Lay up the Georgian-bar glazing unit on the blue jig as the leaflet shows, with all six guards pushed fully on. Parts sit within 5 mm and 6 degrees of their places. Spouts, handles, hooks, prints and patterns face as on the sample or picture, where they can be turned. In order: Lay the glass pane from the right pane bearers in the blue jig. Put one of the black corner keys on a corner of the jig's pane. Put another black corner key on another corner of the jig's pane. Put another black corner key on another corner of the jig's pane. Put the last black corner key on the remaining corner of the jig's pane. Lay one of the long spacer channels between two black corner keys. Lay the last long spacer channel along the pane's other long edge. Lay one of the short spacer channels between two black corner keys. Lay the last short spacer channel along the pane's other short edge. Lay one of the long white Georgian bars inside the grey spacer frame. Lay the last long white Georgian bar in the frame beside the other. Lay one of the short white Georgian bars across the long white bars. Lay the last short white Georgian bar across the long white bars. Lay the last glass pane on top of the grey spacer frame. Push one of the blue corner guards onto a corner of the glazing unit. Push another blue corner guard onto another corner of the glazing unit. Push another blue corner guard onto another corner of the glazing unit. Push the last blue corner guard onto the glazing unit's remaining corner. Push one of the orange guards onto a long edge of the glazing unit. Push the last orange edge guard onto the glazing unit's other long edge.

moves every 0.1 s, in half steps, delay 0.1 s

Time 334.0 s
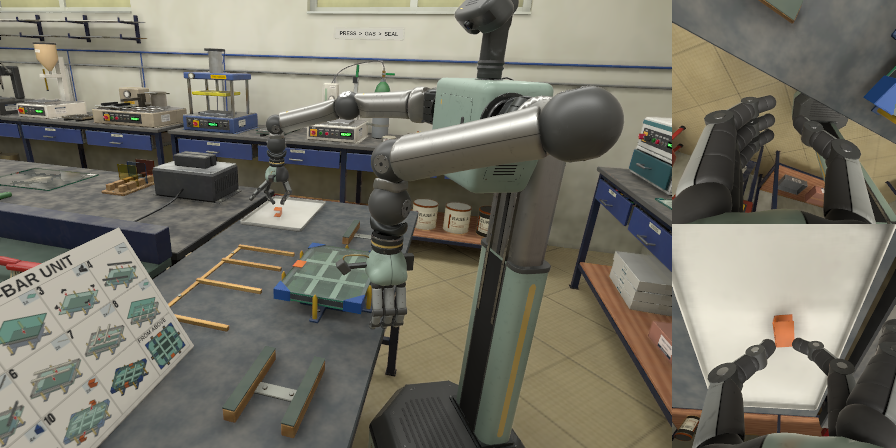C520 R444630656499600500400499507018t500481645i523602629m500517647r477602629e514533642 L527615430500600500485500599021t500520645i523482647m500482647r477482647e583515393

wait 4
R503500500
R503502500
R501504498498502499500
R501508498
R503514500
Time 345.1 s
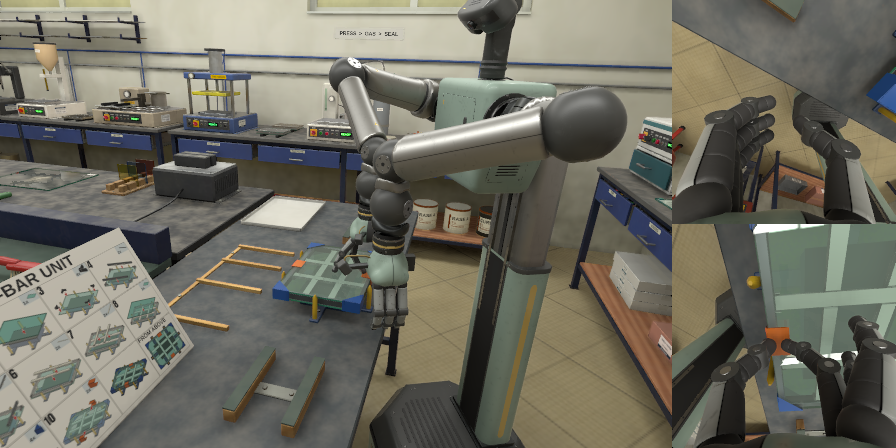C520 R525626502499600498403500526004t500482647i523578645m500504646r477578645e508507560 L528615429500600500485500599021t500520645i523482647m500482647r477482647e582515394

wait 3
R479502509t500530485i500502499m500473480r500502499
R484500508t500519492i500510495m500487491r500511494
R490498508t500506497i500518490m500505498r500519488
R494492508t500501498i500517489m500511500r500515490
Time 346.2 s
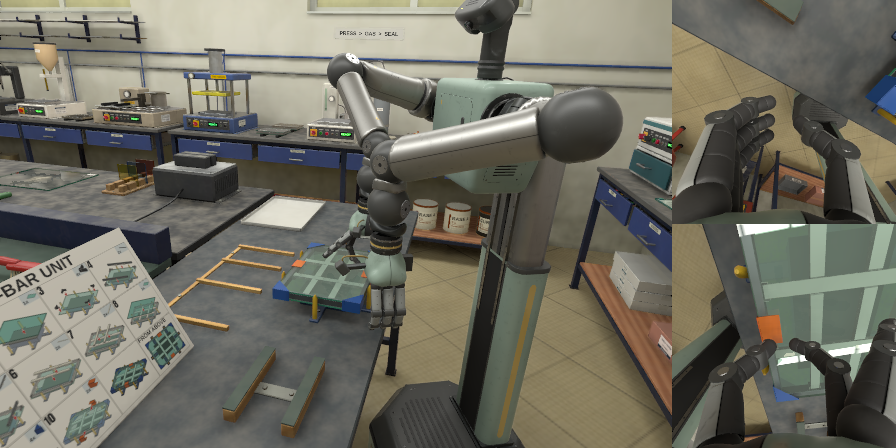C520 R523622507495600499405496532013t500483645i523601630m500514647r477601630e508504562 L527615430500600500485500599021t500520645i523482647m500482647r477482647e583515394

R478470612498532499500t500491500m500510500r500502498
R474476624498534499500t500489500m500511500r500503497e486476620
R472480627500536497500t500488500m500512500e497478623
R473482625500536497500t500489500m500510500
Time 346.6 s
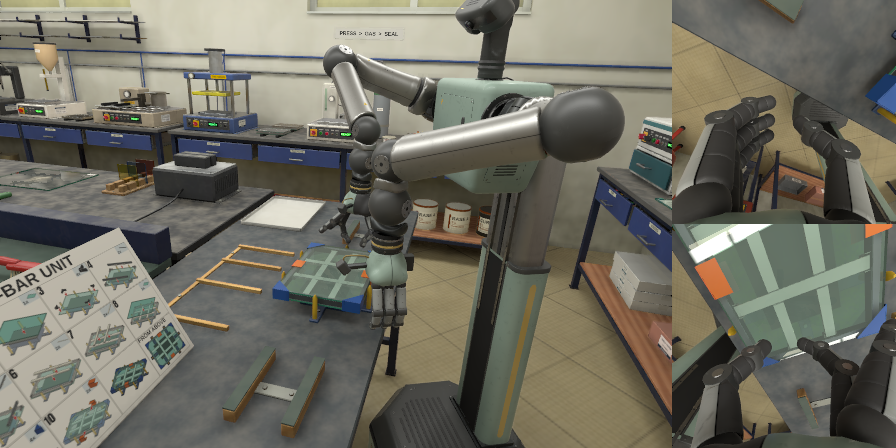C520 R518616531496600499415497553032t500475645i523602630m500525647r477600631e504498585 L527615430500600500485500599021t500520645i523482647m500482647r477482647e583515393

R473486628500538497500
R476488625501536498500e519522646
R476492625501536498500e528560664
R472494630501538498500e547566663
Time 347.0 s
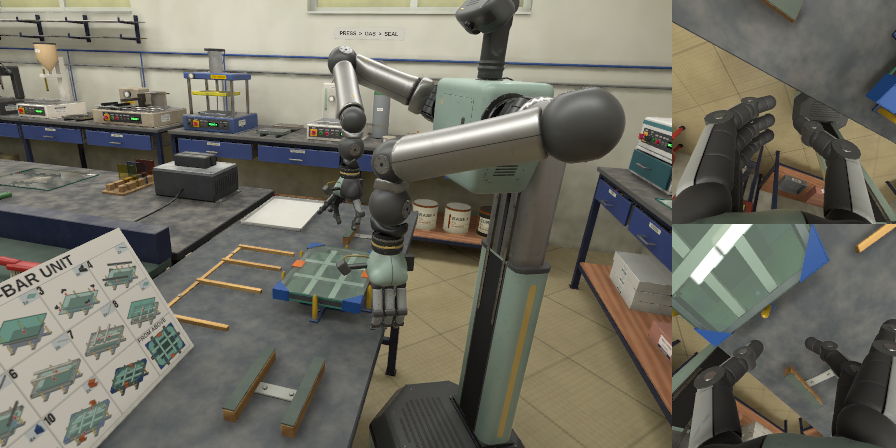C520 R510613562498600499436499577049t500466645i523602630m500533647r477600631e509502625 L528615429500600500485500599021t500520645i523482647m500482647r477482647e583515393

R471498631501538498500
R471498629501536498500
R471500629501536498500
R474504624501536498500
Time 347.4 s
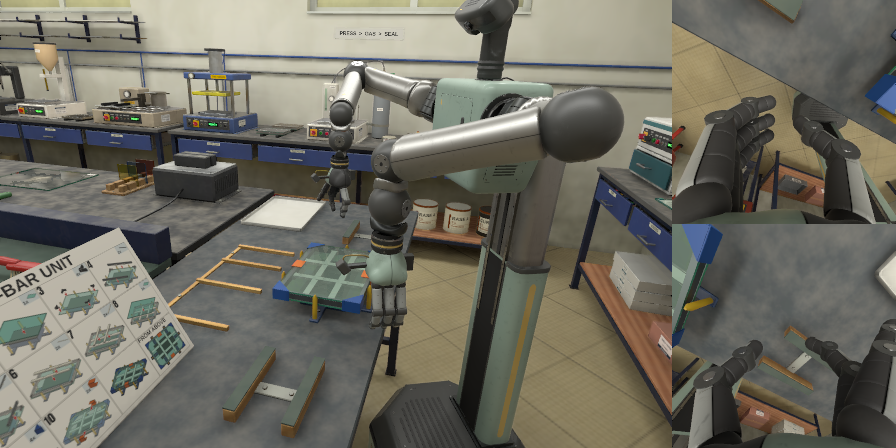C520 R504612590499600499460500592049t500465645i523602630m500533647r477600631e526510654 L527615430500600500485500599021t500520645i523482647m500482647r477482647e583515393

R477508613500534500500e574526569
R480510594500528500500
R484508567503520500500
R490504542503512500500
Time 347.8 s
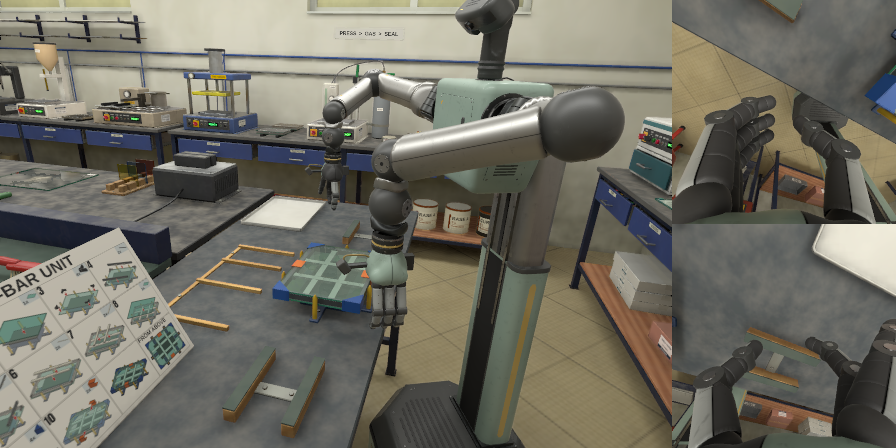C520 R499614610500600499480501598049t500465645i523602630m500533647r477600631e538514665 L527615430500600500485500599021t500520645i523482647m500482647r477482647e583515393

R496500519502506501500
hold
hold
hold
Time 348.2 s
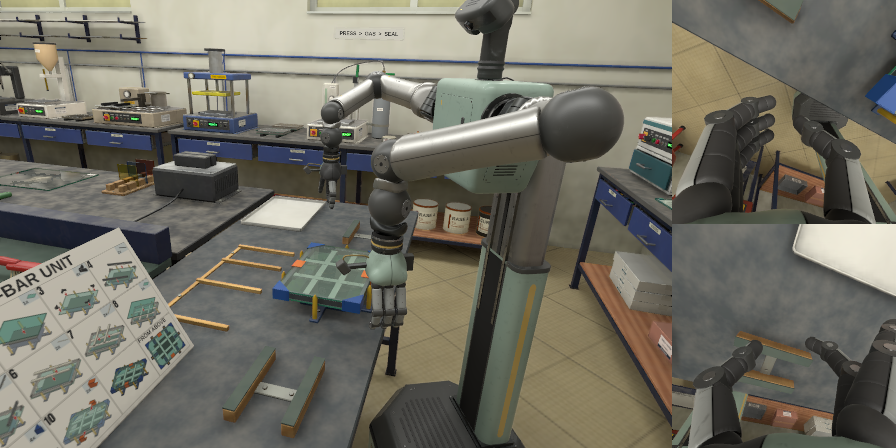C520 R498615614500600500483500599049t500465645i523602630m500533647r477600631e541516667 L527615430500600500485500599021t500520645i523482647m500482647r477482647e583515393

hold
R501500498
R502500497
hold
hold
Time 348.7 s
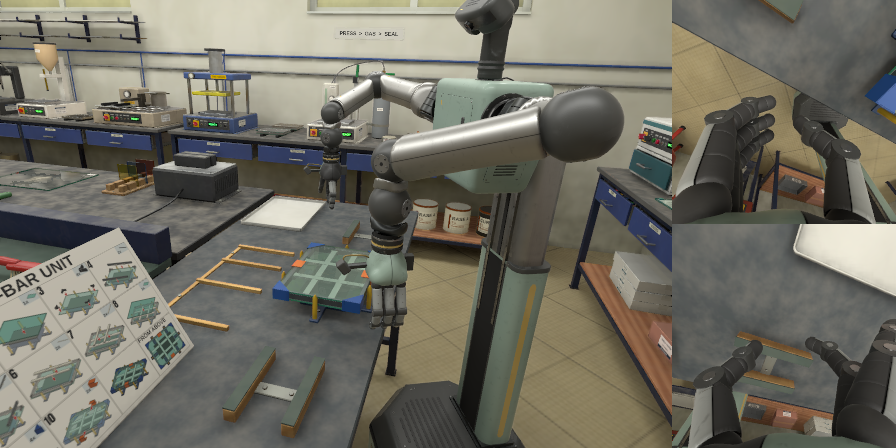C520 R498615613500600500483500599049t500465645i523602630m500533647r477600631e541516667 L527615430500600500485500599021t500520645i523482647m500482647r477482647e583515393

hold
hold
hold
hold
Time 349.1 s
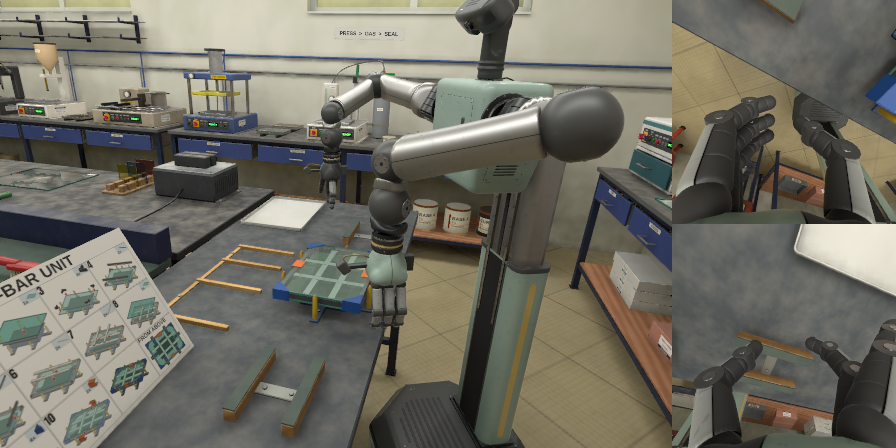C520 R498615613500600500483500599049t500465645i523602630m500533647r477600631e541516667 L527615430500600500485500599021t500520645i523482647m500482647r477482647e583515393

hold
hold
hold
hold
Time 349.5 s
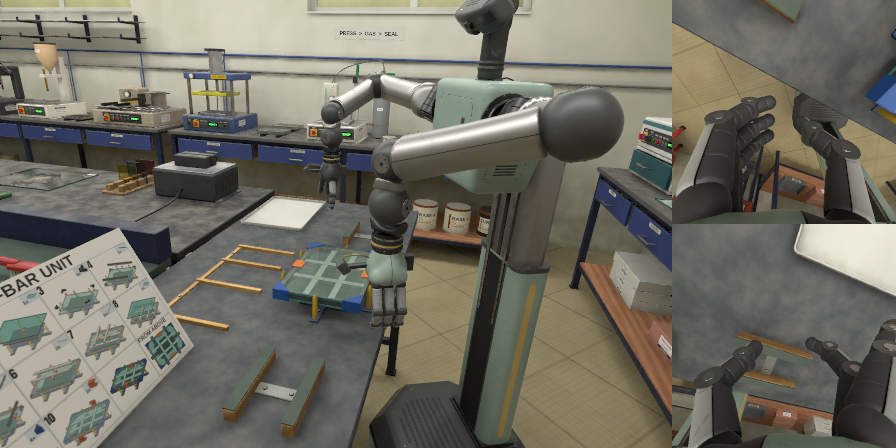C520 R498615613500600500483500599049t500465645i523602630m500533647r477600631e541516667 L527615430500600500485500599021t500520645i523482647m500482647r477482647e583515393

done
